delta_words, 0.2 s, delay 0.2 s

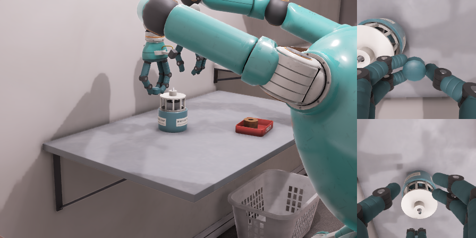R 39 287 1582, 0 100 1, 77 1 -63, 41, tips 0 -30 145, 12 28 147, -12 28 147. L -67 331 1466, 0 100 1, -67 1 -74, 20, tips 0 18 145, 12 -19 146, -12 -18 146. Base. Camera 1206, 0 28 96, 100 -2 0

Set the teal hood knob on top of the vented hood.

R right 57 up 20 away 68 tipaway 0 open 1t500500500i500500500m500501500 L right 34 up 31 away 53 ccw 22 close 15t500486494i500511496m500511496 B500500500
